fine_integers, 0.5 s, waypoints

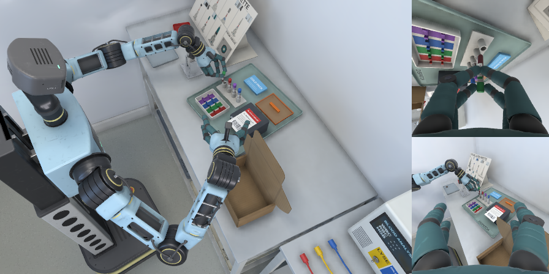R 477 -252 329, 55 74 -39, 78 -62 -6, 112, tips 19 -66 131, 19 66 131, -19 66 131, -19 -66 131. L 689 87 127, 45 -43 -78, 85 46 23, 0, tips 19 6 131, 19 -7 131, -19 -13 131, -19 14 130. Base. Camera 139 -682 1174, 27 43 -86, 85 -53 0
47694,-25241,32940,-20488,-9418,-13055,11170,1857,-6586,13115,1857,6569,13122,-1857,6569,13122,-1857,-6570,13121,68892,8722,12707,13475,20798,-1675,0,1856,631,13052,1857,-658,13076,-1857,-1331,13073,-1857,1429,13049,0,0,0

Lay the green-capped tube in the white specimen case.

47659,-25155,32964,-20491,-9428,-13062,11170,1857,-6583,13116,1857,6567,13122,-1857,6567,13122,-1857,-6567,13122,65494,6133,11207,22248,15340,2202,0,1856,405,12953,1857,-287,12911,-1857,-948,12904,-1857,1077,12920,-44,15,1
